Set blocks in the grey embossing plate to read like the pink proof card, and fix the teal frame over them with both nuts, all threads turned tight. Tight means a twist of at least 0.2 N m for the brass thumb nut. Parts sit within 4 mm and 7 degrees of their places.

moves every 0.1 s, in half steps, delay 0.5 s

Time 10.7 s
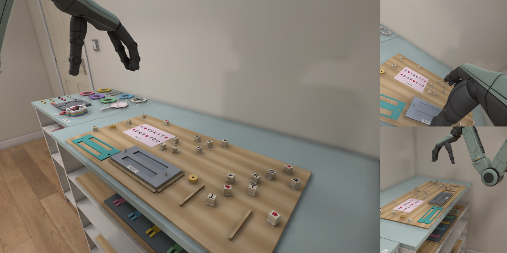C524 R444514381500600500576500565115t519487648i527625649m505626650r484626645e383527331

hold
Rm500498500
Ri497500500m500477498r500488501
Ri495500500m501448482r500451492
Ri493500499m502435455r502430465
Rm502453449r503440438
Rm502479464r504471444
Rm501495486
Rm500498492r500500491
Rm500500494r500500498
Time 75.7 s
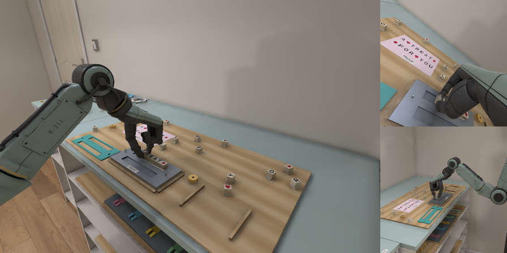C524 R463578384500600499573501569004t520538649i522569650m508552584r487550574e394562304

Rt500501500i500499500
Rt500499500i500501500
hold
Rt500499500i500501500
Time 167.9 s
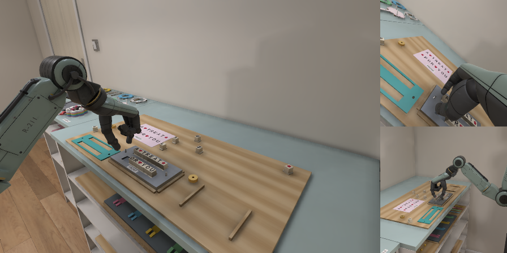C524 R442572392502600501550498587013t519534649i520579650m508552590r487549579e390563303

R424500591504456502500
R426500589504456502500
R427500587504456502500
R435506576504462502500
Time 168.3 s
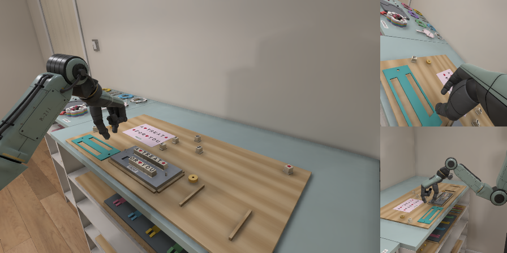C524 R425572412502600503518497598013t519534649i520579650m508552590r487549579e393560314

R450514560504472502500
R468518539502482502500
R485516517502492500500
R496510506
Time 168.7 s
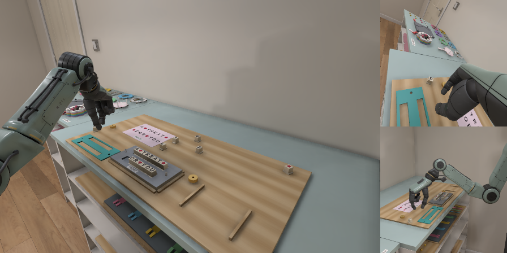C524 R408572432500600504484496599013t519534649i520579650m508552590r487549580e395556328

R500506500
hold
hold
R500500500500498500500
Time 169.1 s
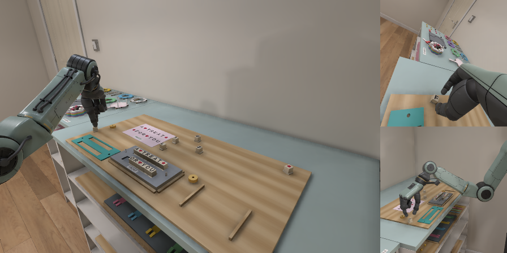C524 R400575442499600505470495595013t519534649i520579650m508552590r487549580e394553335

hold
hold
R496508502
R492518502
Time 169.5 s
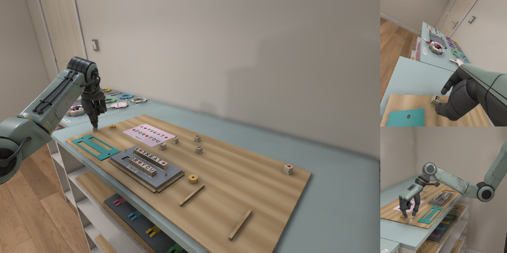C524 R400576442499600505470494595013t519534649i520579650m508552590r487549580e394553335

R492522502500500502500
R496518502
R498512500
R500506500t500502500i500498500
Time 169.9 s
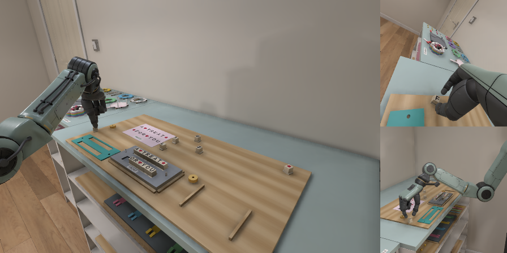C524 R400577442499600505469494595013t519534649i520579650m508552590r487549580e394553335

R500502500t500505500i500495500
hold
Rt500504500i500495500
R500500500t501504500i501495500
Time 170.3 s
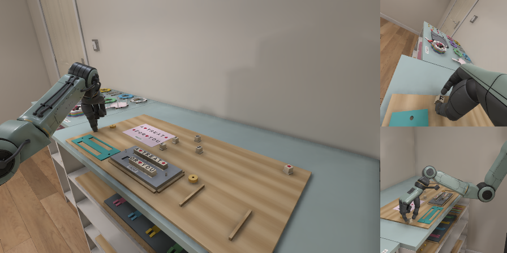C524 R398581442498600505469494595013t519534649i520579650m508552590r487549580e394554334

Rt500504500i500495500
Rt500504500i501494500
Rt500502499i500496499m500500499r500500499
R500498500i501497498m500500497r500500497
